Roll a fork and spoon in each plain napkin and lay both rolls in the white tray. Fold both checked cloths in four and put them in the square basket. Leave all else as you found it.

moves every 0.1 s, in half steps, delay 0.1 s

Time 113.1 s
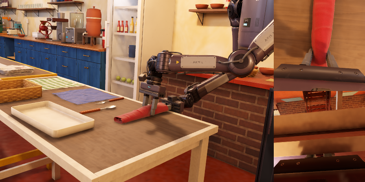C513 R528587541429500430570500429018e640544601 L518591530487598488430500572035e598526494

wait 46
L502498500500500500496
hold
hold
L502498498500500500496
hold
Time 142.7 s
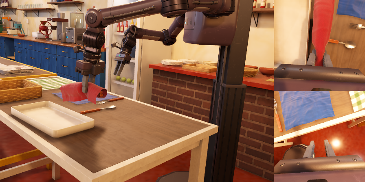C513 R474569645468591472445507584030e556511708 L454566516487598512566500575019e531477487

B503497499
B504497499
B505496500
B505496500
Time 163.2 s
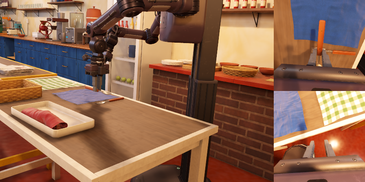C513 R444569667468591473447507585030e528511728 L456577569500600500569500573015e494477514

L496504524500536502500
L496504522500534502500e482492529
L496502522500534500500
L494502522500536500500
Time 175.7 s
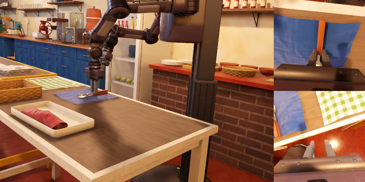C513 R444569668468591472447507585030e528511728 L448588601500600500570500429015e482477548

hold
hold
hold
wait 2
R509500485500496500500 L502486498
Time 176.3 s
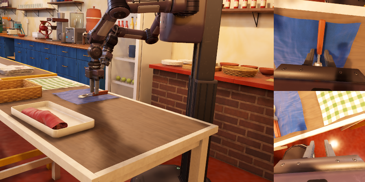C513 R444569668468591472447507585030e528511728 L448588601500600500570500429030e482477548

R519502467502490502500 L502472498
R528502452504486502500 L502458496
R533504442504486502500 L503452492
R534506433502488502500 L497462482498500502500
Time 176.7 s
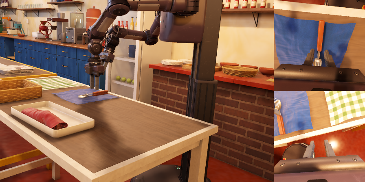C513 R448570660469591471441505580030e527513727 L448581600500600500570500429030e482474546

R536508427502490500500 L495478467496500504500e501478488
R537510421504492500500 L490492455496500506500
R537510417504496498500e465524465 L488502447496500506500
R537510417504496498500e459522461 L487506443494500505500
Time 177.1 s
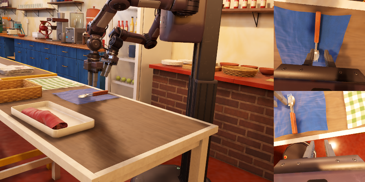C513 R456573643471591471435503576030e525519720 L446577593497600497570500429030e482469542

R535510419504496498500e459522459 L486506445494500505500
R537510419502496498500e456516454 L486506445494500505500
R537510419502496498500e450508454 L486504445493500507500
R537512417504496498500e452512444 L488504445493500507500
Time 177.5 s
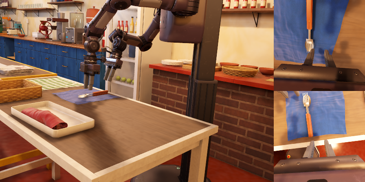C513 R463575625473592473433502574030e516523712 L442579581493599492570500429030e484468536

R537512419504496498500e451510438 L488504445494500505500
R537510417504496498500e447504435 L486504447496500506500
R535510421e451500432 L486504447495500508500e510516471
R530514430502496500500 L490508453494500505500e508518475
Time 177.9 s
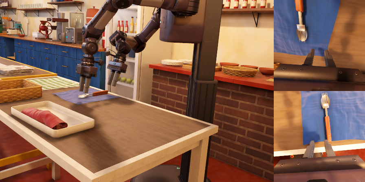C513 R470578607475593475431501572030e505525699 L439580569487599488570500429030e485468531

R525520444502496498500 L491516461496500504500e505520490
R513530465 L490524475e504526494
R501536484500500500500 L493532487e500538502
R496532496 L496528496e502532502
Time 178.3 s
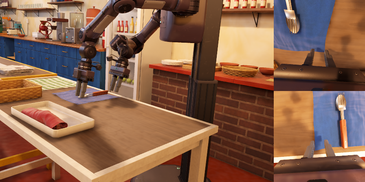C513 R474584596476594476430500571030e501526688 L436585561486598486570500429030e487472526

R496520500 L498518500e500518506
R498508502 L500508498e497506508
R502504502 Le498506506
hold
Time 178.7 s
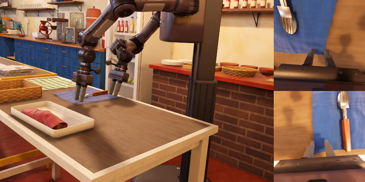C513 R473588596476594476430500571030e501527688 L436589561485598486570500429030e487476527

R502498500
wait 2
R502498502 L502498502
R502498504
L502498502
hold
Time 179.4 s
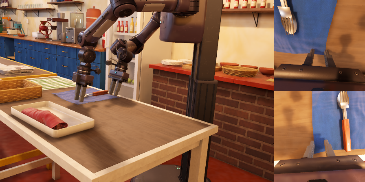C513 R473588596476594476430500571030e501527689 L436588561485598486570500429030e487476527

hold
R502500500 L502502500
R502504498 L502504500
R504508498 L502506500
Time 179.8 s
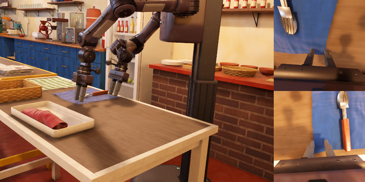C513 R473588596476594476430500571030e501527689 L436589561485598486570500429030e487476527

R504508500 L502508500
R502508500 L504508500
R502510500 L504508502
R502508498 L502506500
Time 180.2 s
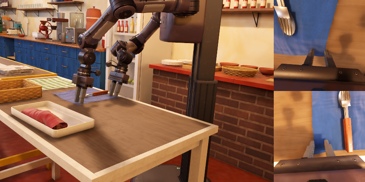C513 R473590595476594476430500571030e502527689 L436591561485598486570500429030e487478527

L502504500
R502504500
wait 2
R502504500500500500495 L502504500500500500495
hold
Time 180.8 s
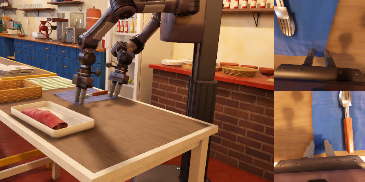C513 R473591595475594476430500571030e502527689 L436591561485598486570500429030e487478528

hold
hold
hold
hold
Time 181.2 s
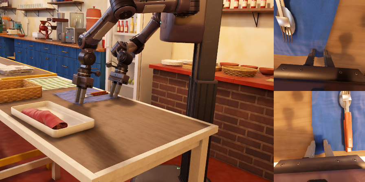C513 R473591595475594476430500571025e502527689 L436591561485598486570500429025e487478528

R502504502500500500495 L502504500500500500495
R500504504 L500504502
R498504504502500500495 L498504504500500500495
R498504506 L498504506
